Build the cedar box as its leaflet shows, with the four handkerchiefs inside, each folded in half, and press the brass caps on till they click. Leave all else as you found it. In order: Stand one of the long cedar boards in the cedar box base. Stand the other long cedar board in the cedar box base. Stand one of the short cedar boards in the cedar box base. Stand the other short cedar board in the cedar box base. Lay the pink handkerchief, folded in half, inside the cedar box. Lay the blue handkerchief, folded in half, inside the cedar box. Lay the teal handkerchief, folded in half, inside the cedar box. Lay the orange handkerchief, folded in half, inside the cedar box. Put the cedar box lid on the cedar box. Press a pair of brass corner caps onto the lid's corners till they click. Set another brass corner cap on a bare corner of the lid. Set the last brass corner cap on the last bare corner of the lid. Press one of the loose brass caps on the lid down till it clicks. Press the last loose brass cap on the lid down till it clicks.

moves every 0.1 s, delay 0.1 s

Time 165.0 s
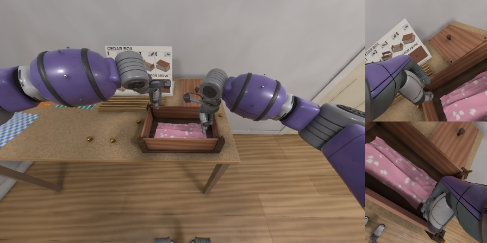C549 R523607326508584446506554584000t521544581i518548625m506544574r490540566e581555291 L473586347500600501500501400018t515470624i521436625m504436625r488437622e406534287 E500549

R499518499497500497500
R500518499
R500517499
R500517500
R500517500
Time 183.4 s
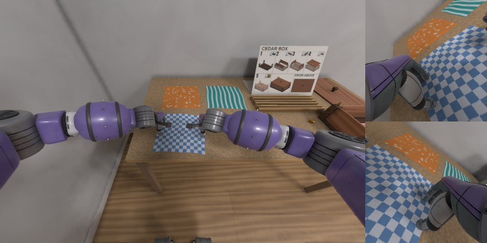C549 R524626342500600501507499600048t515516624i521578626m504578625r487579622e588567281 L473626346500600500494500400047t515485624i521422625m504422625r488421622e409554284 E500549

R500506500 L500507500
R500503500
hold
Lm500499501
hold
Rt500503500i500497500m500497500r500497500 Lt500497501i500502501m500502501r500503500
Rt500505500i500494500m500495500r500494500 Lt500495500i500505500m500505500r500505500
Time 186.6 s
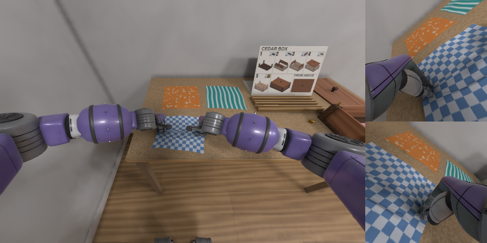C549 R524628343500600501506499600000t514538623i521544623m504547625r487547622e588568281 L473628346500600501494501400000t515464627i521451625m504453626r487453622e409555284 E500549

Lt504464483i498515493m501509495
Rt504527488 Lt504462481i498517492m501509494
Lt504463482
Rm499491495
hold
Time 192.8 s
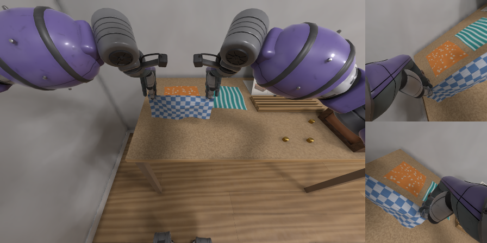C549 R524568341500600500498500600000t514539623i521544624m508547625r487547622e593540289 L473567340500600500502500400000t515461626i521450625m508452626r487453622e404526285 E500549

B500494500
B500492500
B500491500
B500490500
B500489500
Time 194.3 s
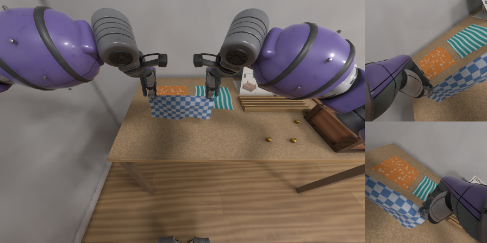C549 R524568341500600500498500600000t514539623i521544624m508547625r487547622e593540289 L473567340500600500502500400000t515461626i521450625m508452626r487453622e404526285 E500549

B500474500
R500500501 B500472501
B500470501
B500470500
B500469500
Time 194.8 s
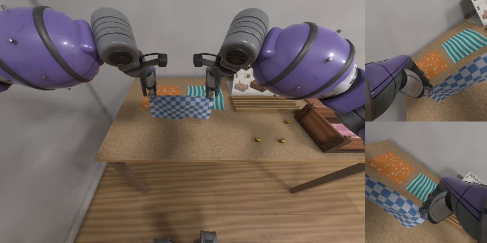C549 R524568341500600500498500600000t514539623i521544624m508547625r487547622e591540289 L473567340500600500502500400000t515461626i521450625m508452626r487453622e402526285 E500549

B500468501
B500466501
B500466500
B499466500
B499465501
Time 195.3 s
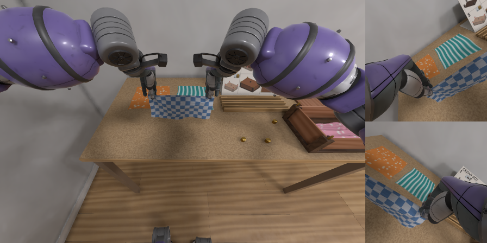C549 R524568341500600500498500600000t514539623i521544624m508547625r487547622e591540289 L473567340500600500502500400000t515461626i521450625m508452626r487453622e402525285 E500549

B500463501
L501500500 B500462501
B500462500
B500461500
B500460501
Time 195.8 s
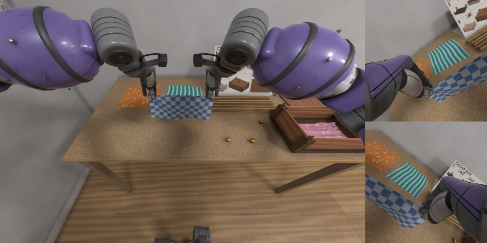C549 R524567341500600500498500600000t514539623i521544624m508547625r487547622e592540289 L473567340500600500502500400000t515461626i521450625m508452626r487453622e403526285 E500549

B500459501
B500460501
B499460500
B499459501
B500459501
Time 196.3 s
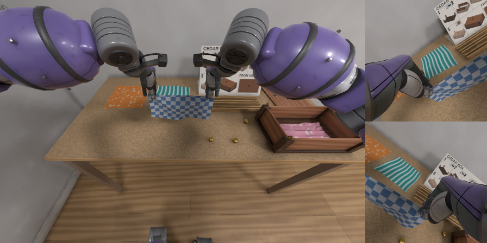C549 R524567341500600500498500600000t514539623i521544624m508547625r487547622e593540289 L473567340500600500502500400000t515461626i521450625m508452626r487453622e404526285 E500549

B500459501
B500459500
B500458500
B500457501
B500458501
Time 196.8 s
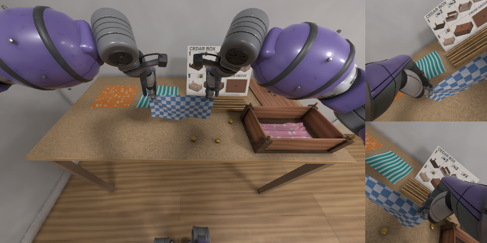C549 R524567341500600500498500600000t514539623i521544624m508547625r487547622e592540289 L473567340500600500502500400000t515461626i521450625m508452626r487453622e403526285 E500549

B500458501
B499458501
B499458501
B500458500
B500458500
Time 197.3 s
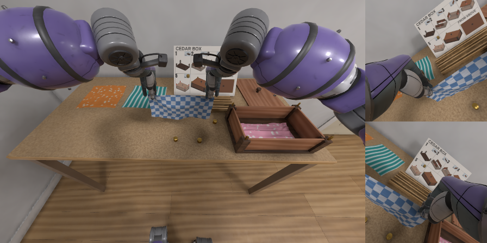C549 R524567341500600500499500600000t514539623i521544624m508547625r487547622e590540289 L473567340500600500502500400000t515461626i521450625m508452626r487453622e401526285 E500549

B500459501
B500460501
B500460501
B499461500
B499461501
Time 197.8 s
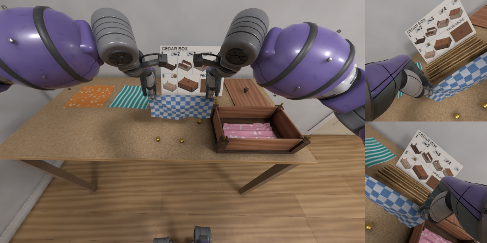C549 R524568341500600500498500600000t514539623i521544624m508547625r487547622e592540289 L473567340500600500502500400000t515461626i521450625m508452626r487453622e403526285 E500549

B500461501
B500462501
B500463500
B500463500
B500464501
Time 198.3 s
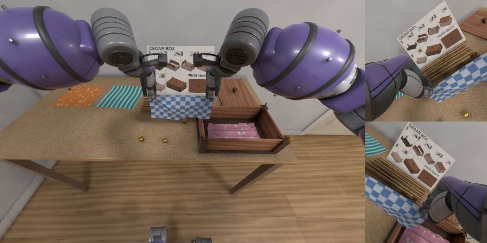C549 R524567341500600500498500600000t514539623i521544624m508547625r487547622e592540289 L473567340500600500502500400000t515461626i521450625m508452626r487453622e403526285 E500549

B500464501
B500465501
B500466500
B499468500
B499469500
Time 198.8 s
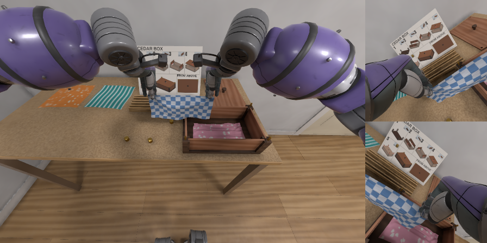C549 R524568341500600500498500600000t514539623i521544624m508547625r487547622e592540289 L472567340500600500502500400000t515461626i521450625m508452626r487453622e403526285 E500549

B500469501
B500470501
B500472501
B500473500
B500474500
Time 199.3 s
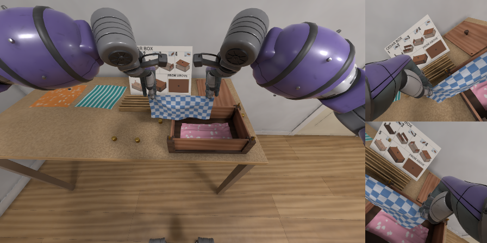C549 R524567341500600500498500600000t514539623i521544624m508547625r487547622e592540289 L473567340500600500502500400000t515461626i521450625m508452626r487453622e403526285 E500549

B500475500
B500477501
B500479501
B500480500
B500480500
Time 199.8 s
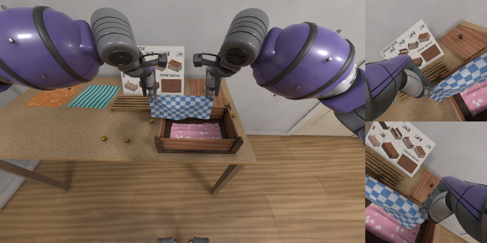C549 R524567341500600500498500600000t514539623i521544624m508547625r487547622e593540289 L473567340500600500502500400000t515461626i521450625m508452626r487453622e404526285 E500549

B500482500
B499484500
B499485500
B500486501
B500488501
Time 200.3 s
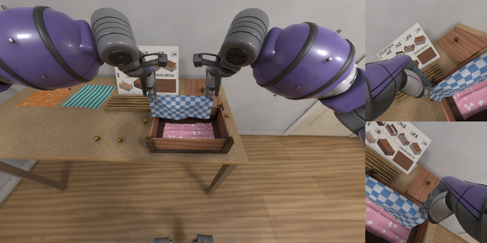C549 R524567341500600500498500600000t514539623i521544624m508547625r487547622e592540289 L473567340500600500502500400000t515461626i521450625m508452626r487453622e403526285 E500549

B500489500
B500491500
B500493500
B500494500
B500495500
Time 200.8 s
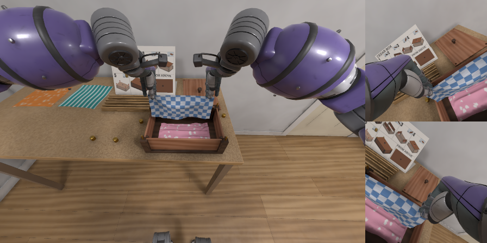C549 R524567341500600500498500600000t514539623i521544624m508547625r487547622e592540289 L473567340500600500502500400000t515461626i521450625m508452626r487453622e403526285 E500549

hold
B500499500
hold
hold
hold
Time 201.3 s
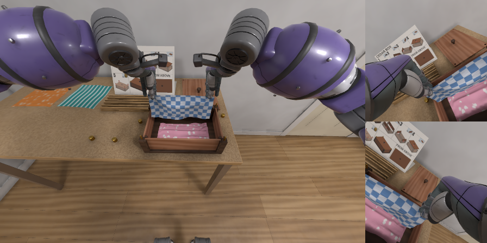C549 R524568341500600500498500600000t514539623i521544624m508547625r487547622e592540289 L473567340500600500502500400000t515461626i521450625m508452626r487453622e403526285 E500549

hold
hold
hold
hold
R500502497 L500502498
R501504494 L501504495
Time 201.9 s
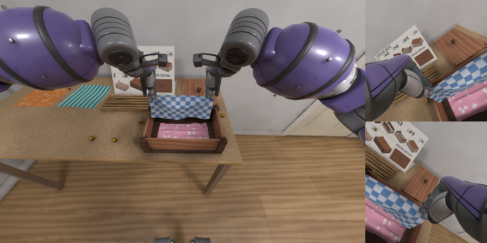C549 R524568341500600500498500600000t514539623i521544624m508547625r487547622e592540289 L473567340500600500502500400000t515461626i521450625m508452626r487453622e403526285 E500549

R502507491 L501507491500501500500
R502509488500501500500 L501509489
R502511485 L502512486500501500500
R503513483500501500500 L502514483
R503514482500501500500 L502515483499501500500
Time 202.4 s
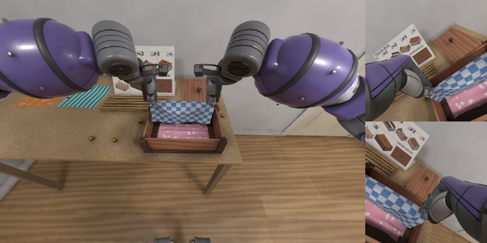C549 R525572334500600500500500600000t514539623i521544624m508547625r487547622e596543286 L473572334500600501501501400000t515461626i521450625m508452626r487453622e402528283 E500549

R502516482 L502516484
R502517485500501500500 L502518487500501500500
R502520487 L501520489
R501521491 L500521492
R500522494 L500521495e499507499
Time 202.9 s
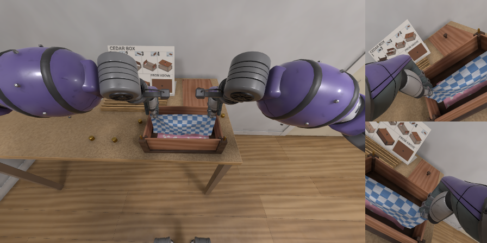C549 R526582326500600501501499600000t514539623i521544624m508547625r487547622e598548282 L474583326500600500499500400000t515461626i521450625m508452626r487453622e400534282 E500549

R500520497 L500519497
R500517498e501504497 L500516498
R500512499 L500512499
R501508499 L500509499
R501505500
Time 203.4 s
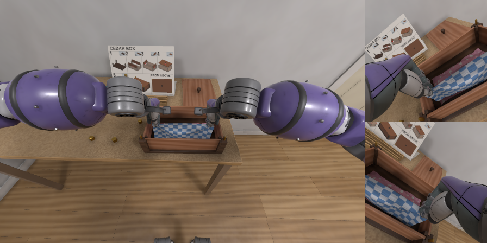C549 R526590325500600500501500600000t514539623i521544624m508547625r487547622e599551281 L475590326500600500499500400000t515461626i521450625m508452626r487453622e401537282 E500549

R500502500
hold
hold
hold
hold
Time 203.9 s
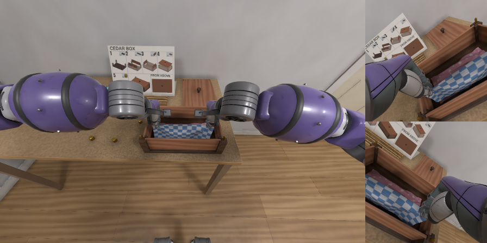C549 R526591325500600500501500600000t514539623i521544624m508547625r487547622e599552281 L475591325500600500499500400000t515461626i521450625m508452626r487453622e401537282 E500549

hold
R500502501 L500503501
R500505503 L500506503
R500509505 L500509505
R501511507 L499511507
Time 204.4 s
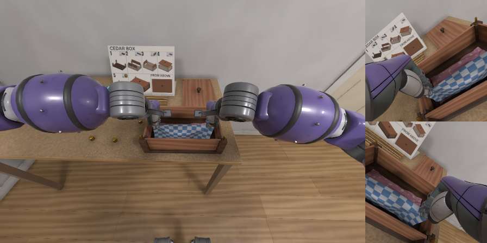C549 R526592326500600500501500600000t514539623i521544624m508547625r487547622e599553281 L475593326500600500499500400000t515461626i521450625m508452626r487453622e401538282 E500549

R501511508 L500511508
R500511509501500499500 L500511509501500500500
R500510509502500499500 L500510510502500500500
R500510510503500500500 L500510510503501500500
R501509510503500500500 L500509510503500500500
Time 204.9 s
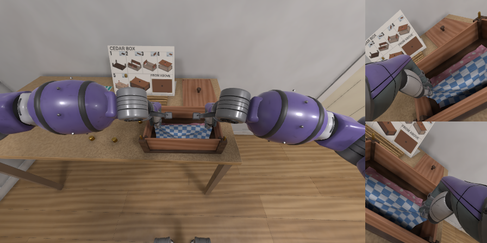C549 R526598330500600502501498600000t514539623i521544624m508547625r487547622e598555280 L475598331500600502499502400000t515461626i521450625m508452626r487453622e402542283 E500549

R501509510502500500500 L500509509502500500500
R501510510502500500500 L500509510502500499500
R500510510502500500500 L500510510503500500500
R500510509503500500500 L500510509
R500510509 L500510509502500500500
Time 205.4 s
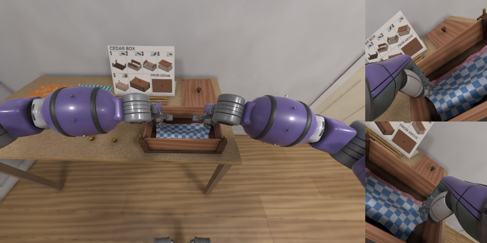C549 R526604336500600507501493600000t514539623i521544624m508547625r487547622e597558280 L475604337500600506499506400000t515461626i521450625m508452626r487453622e404545283 E500549

R501510509502500500500 L500510510502500500500e502503501
R501509510502500500500 L500510509502500500500e503502502
R500510510503500500500 L500509510503500500500
R500510509 L499510509
R501510509502500500500 L499510509502500500500
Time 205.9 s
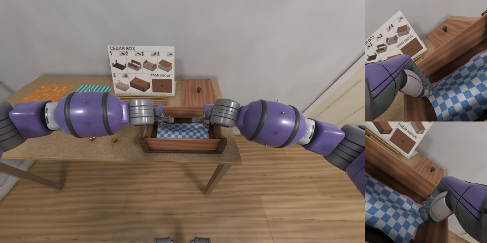C549 R526609341500599510501490599000t514539623i521544624m508547625r487547622e595560280 L475609341500600510499510401000t515461626i521450625m508452626r487453622e405547284 E500549

R501510509502500500500e498502501 L500510509502500499500
R500510509503500500500e497502502 L500510509502500500500
R500510510 L500510510502500500500
R501510510502500500500 L500510510502500500500
R501510509502500500500 L500510509502500500500
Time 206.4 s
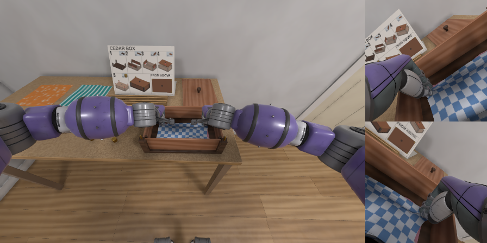C549 R526614346500599513501487599000t514539623i521544624m508547625r487547622e593562281 L475614347500599513499513401000t515462626i521450625m508452625r487453622e408550285 E500549

R500510508502500500500 L500511508502500500500
R500511508 L500510508502500500500
R500511509502500500500 L500511509502500500500
R501511508 L500511508
R501509506 L500509506501500500500
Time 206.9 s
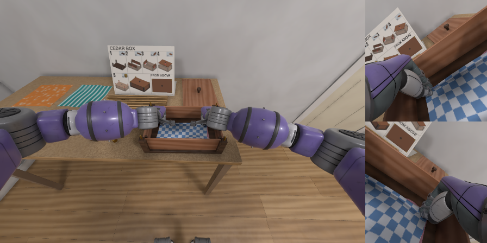C549 R526619351500599517501483599000t514539623i521544624m508547625r487547622e591565281 L475620351500599516499516401000t515462626i521450625m508452625r487453622e410554285 E500549

R500506505501500500500 L500505505e503500501
L499503503501500500500e502499501
Le500499500
hold
L500500500
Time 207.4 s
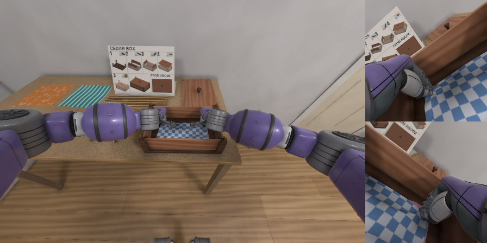C549 R526622353500598517501483598000t514539623i521544624m508547625r487547622e590566281 L475622353500598517499517402000t515462626i521450625m508452625r487453622e411554286 E500549

hold
Rt504526488 Lm497510495
Rt503519493i498494497m497496497r500504500 Lt503474489i499511495m497505497r500496500
Rt501503498i499507500m497506499r500511500 Lt501493496i500497499m497495499r500489501
Rt501493501i500515501m498512500r500515500 Lt500506498i500488501m498487500r500486501
Rt502490502i501516501m499512500 Lt500509499i499485501m499488500r500491500
